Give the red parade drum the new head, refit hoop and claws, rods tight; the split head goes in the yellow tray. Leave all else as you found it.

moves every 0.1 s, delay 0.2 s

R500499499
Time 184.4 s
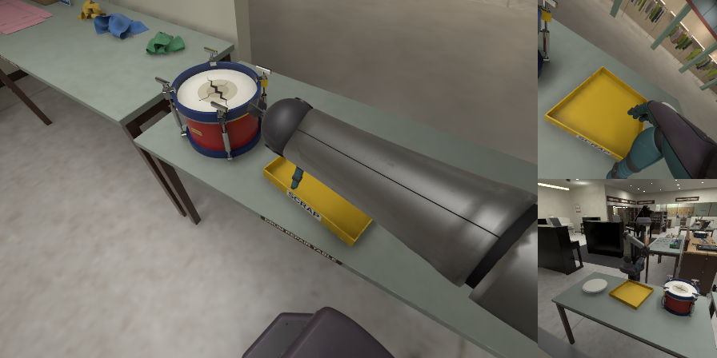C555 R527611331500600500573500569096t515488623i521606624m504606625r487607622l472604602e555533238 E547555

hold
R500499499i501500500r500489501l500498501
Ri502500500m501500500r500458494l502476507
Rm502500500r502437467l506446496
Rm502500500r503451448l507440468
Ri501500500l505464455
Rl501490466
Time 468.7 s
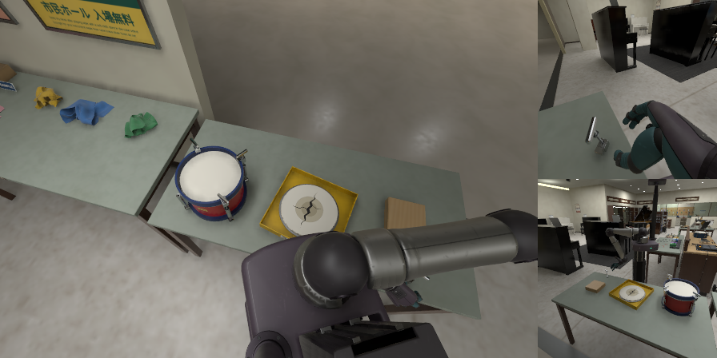C560 R626734273553579532549502413049t515515624i524579626m506579625r490540566l479540559e619617282 E487560

R524538517
R521532514
R516525511
R514522509
R511518508t500505500i500495500m500495500
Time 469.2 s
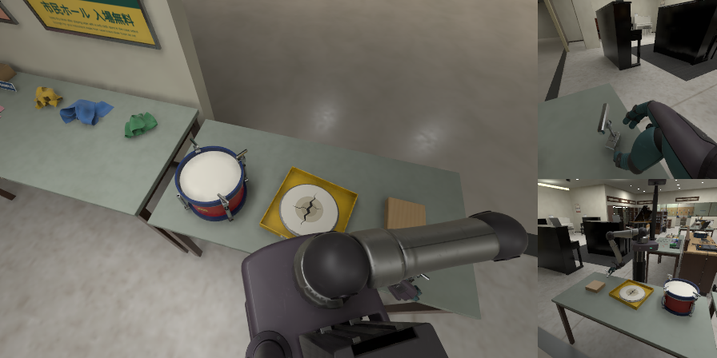C560 R635748279552579533551502414049t515515624i524579625m506579625r490540567l479540559e618627285 E487560

R509514506
R506509504t500505500i500495500m500495500
Rt500504500i500495500m501495500
Rt500504500i500495500m501495500
Rt500504500i500495500m500495500
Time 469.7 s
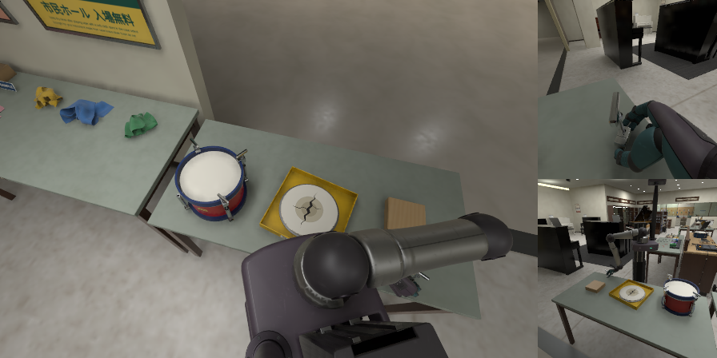C560 R639755281552579533551502414039t515520624i524573625m506573625r490540567l479540559e617631286 E487560

R499499500t500504500i500495500m500498500
Ri500499499r500500499
Rt500510498i499497499m500496498r500500497l500500498
Rt501517496i499494498m499493497
Ri499492498m499492497r500500497l500500497
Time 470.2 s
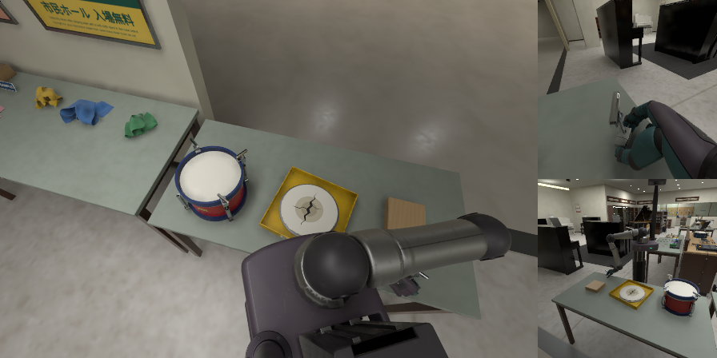C560 R639755282552579533551502414033t515522625i524570625m507570625r490540566l479540559e617631286 E487560

Rt501517496i499491499m500491498r500500497
Rr500500497l501501498
Ri499491498r500500497l501501498
Rm499491497r500500497l500501498
R499496500
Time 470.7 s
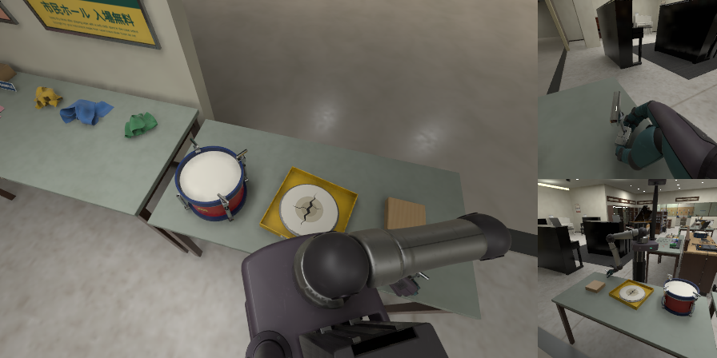C560 R639755282552579533551502414031t515523624i523569626m507569625r490540561l479540555e617631286 E487560

R499490500r500501497l500500498
R499483500
R499478500l500501498e503480497
R499475500r499501499
R499474500
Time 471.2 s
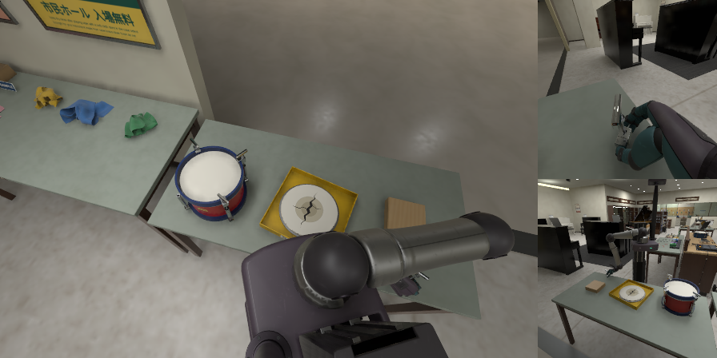C560 R639752282552579533551502414031t515523624i523569625m506569625r491541557l479541552e617628286 E487560

R499478500
R499484500r500502499
R500489500
R499491500
R500487500
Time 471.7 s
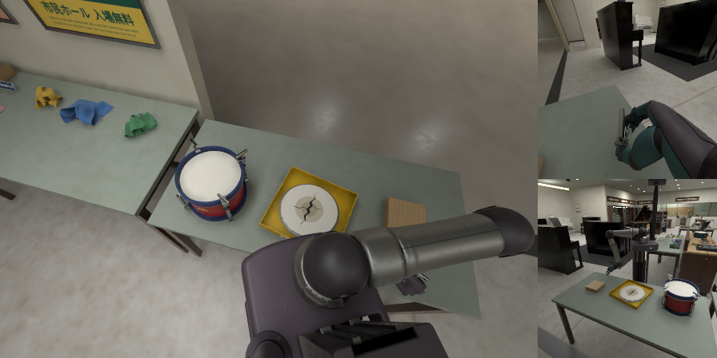C560 R639743282552579533551502414031t515523624i523569625m506569625r490543556l478542551e618620286 E487560

R499482500
R499481500
hold
hold
hold
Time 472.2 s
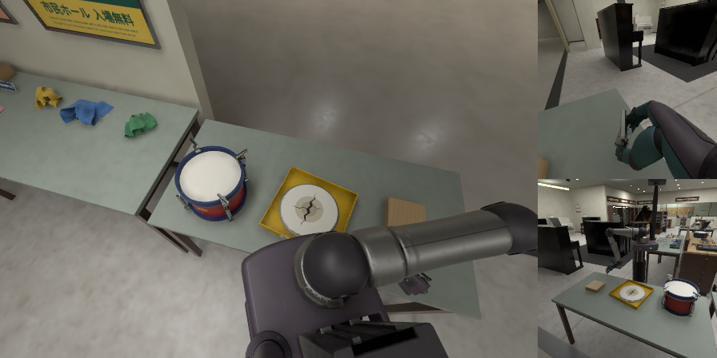C560 R639738282552579533551502414031t515523624i523569625m506569625r490543556l478542551e618614286 E487560

hold
hold
B501501500
B501503500
B502504500
B502505500
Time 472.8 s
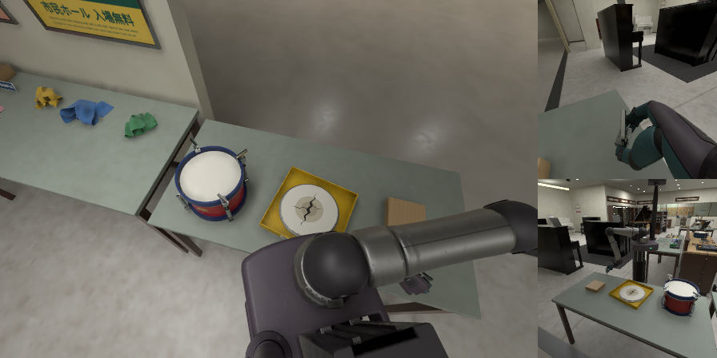C560 R639737282552579533551502414031t515523624i523569625m506569625r490543556l478542551e618614286 E487560

B503506500
B503508500
B504508500
B504509500
B505509500
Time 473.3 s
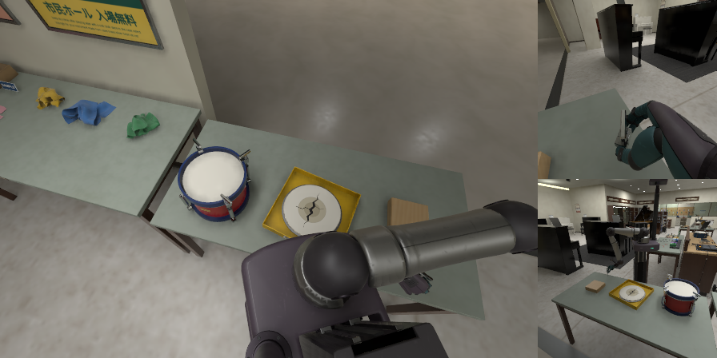C560 R639737282552579533551502414031t515523624i523569625m506569625r490543556l478542551e618614286 E487560

B505510500
B505509500
B504509500
B504508500
B503508500
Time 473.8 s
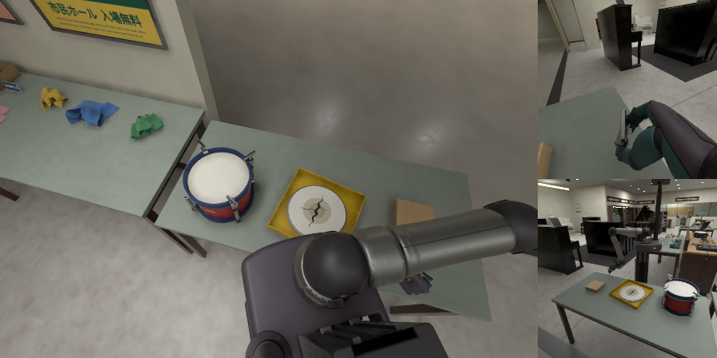C560 R639737282552579533551502414031t515523624i523569625m506569625r490543556l478542551e618614286 E487560

B503507500
B503506500
B502504500
B501502500
B501501500
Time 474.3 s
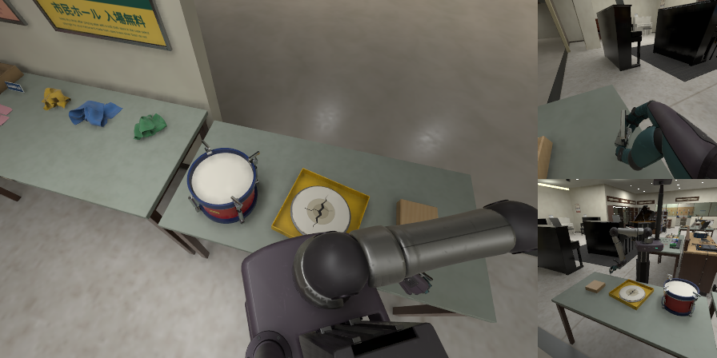C560 R639737282552579533551502414031t515523624i523569625m506569625r490543556l478542551e618614286 E487560

hold
B501502500
B501503500
B502505500
B503506500
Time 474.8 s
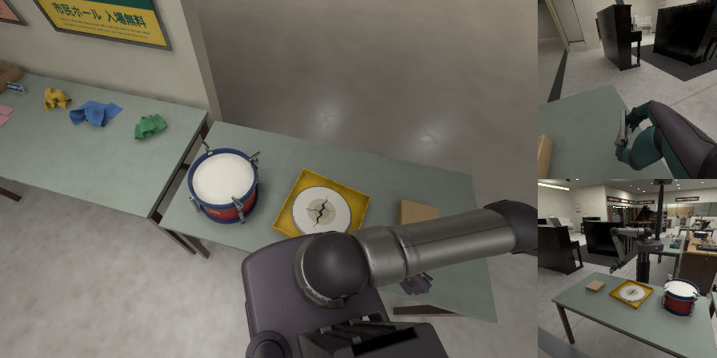C560 R639737282552579533551502414031t515523624i523569625m506569625r490543556l478542551e618614286 E487560

B503507500
R499499500 B504508500
B504509500
B505509500
B504509500
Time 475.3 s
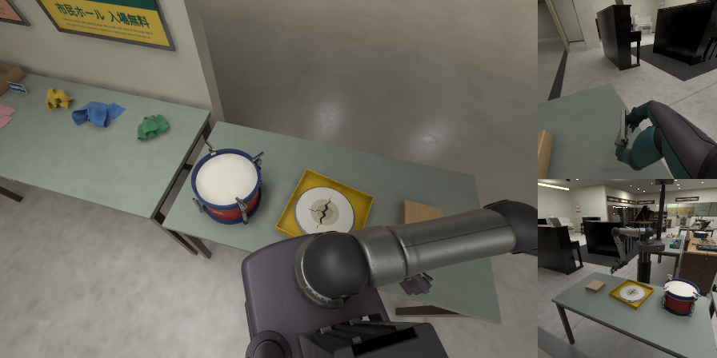C560 R639737282552579533551502414031t515523624i523569625m506569625r490543556l478542551e618614286 E487560

B504509500
B504509500
B505509500
B504508500
R499499500 B503507500
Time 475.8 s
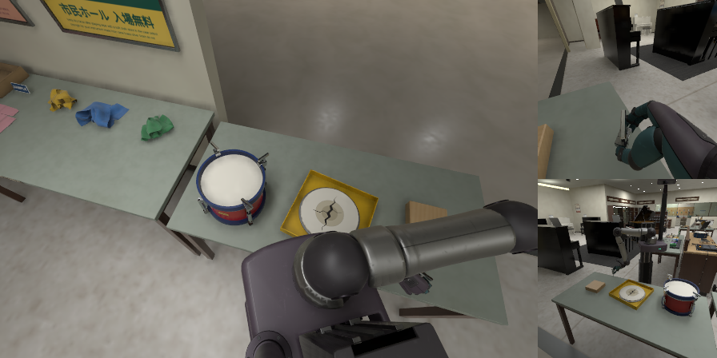C560 R639737282552579533551502414031t515523624i523569625m506569625r490543556l478542551e618614286 E487560

B503506500
B502505500
B502503500
hold
B500501500
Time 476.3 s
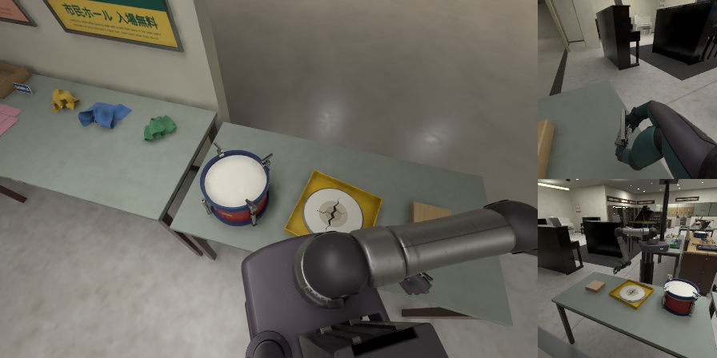C560 R639737282552579533551502414031t515523624i523569625m506569625r490543556l478542551e618614286 E487560

B500502500
B501503500
B502504500
B503505500
B504507500
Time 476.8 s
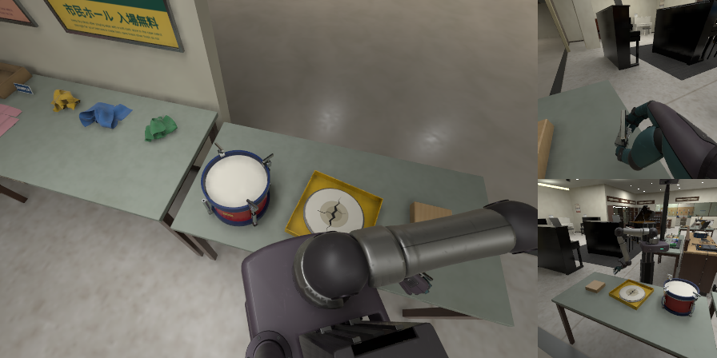C560 R639737282552579533551502414031t515523624i523569625m506569625r490543556l478542551e618614286 E487560

B504508500
B504508500
B504509500
B504509500
B504509500
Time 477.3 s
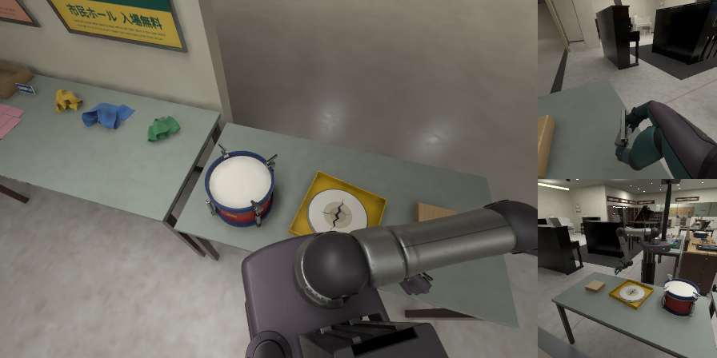C560 R639737282552579533551502414031t515523624i523569625m506569625r490543556l478542551e618614286 E487560

B505509500
B505509500
B504508500
B503507500
B503506500
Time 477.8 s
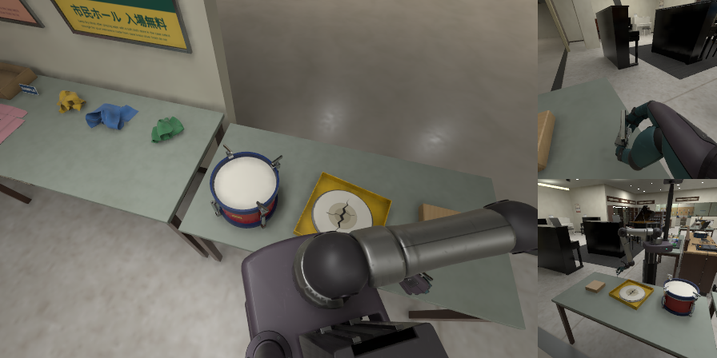C560 R639737281552579533551502414031t515523624i523569625m506569625r490543556l478542551e618614286 E487560

B502505500
B501504500
B501503500
hold
B501501500
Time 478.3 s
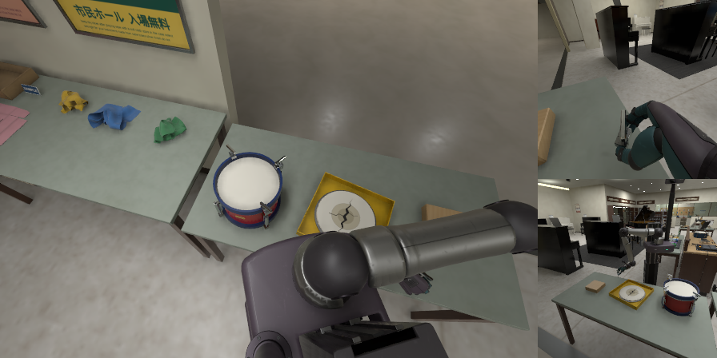C560 R639737282552579533551502414031t515523624i523569625m506569625r490543556l478542551e618614286 E487560

B502503500
B503506500
B504508500
B504509500
B504508500
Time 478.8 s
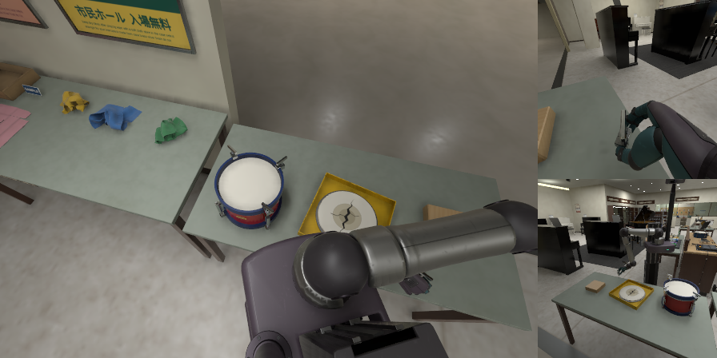C560 R639737282552579533551502414031t515523624i523569625m506569625r490543556l478542551e618614286 E487560

B503507500
B503506500
B502504500
hold
hold
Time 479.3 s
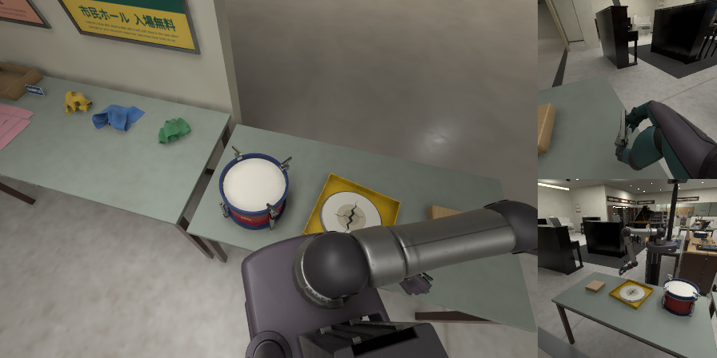C560 R639737282552579533551502414031t515523624i523569625m506569625r490543556l478542551e618614286 E487560

hold
E497500
E480504
E453510
E431514
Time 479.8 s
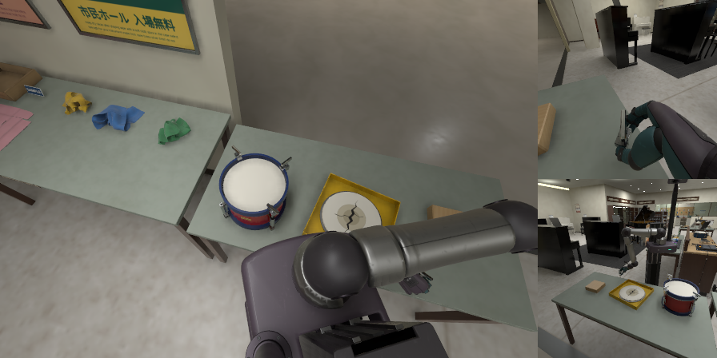C560 R638737284551579534553502415031t515523624i523569625m506569625r490543556l478542551e617613288 E486560

E427515
E446511
hold
hold
hold
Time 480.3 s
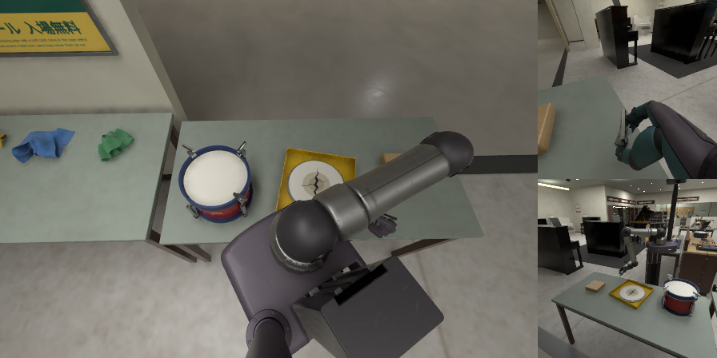C564 R616736323539579548576502435031t515523624i523569625m506569625r490543556l478542551e594612321 E468563

hold
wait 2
R482491512500496500500
R465482525500492500500
R451474536500488500500
R447472540500487500500
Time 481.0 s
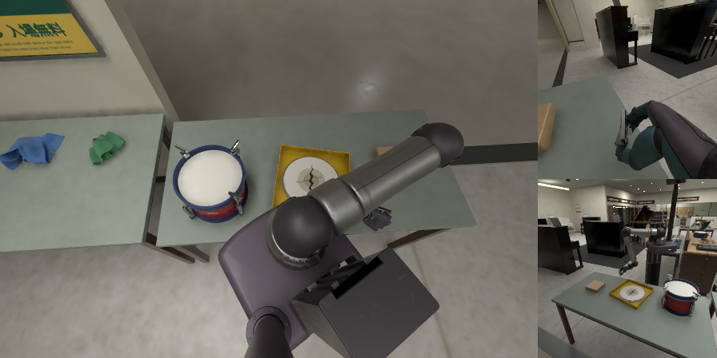C564 R612735327537579549578502438031t515523624i523569625m506569625r490543556l478542551e592611324 E467564

R446471541500486500500e477481527
R445471541500486500500e475483526
R445472540500486500500e473483526
R445472541501486500500e471482526
R445472541501486500500e471481524
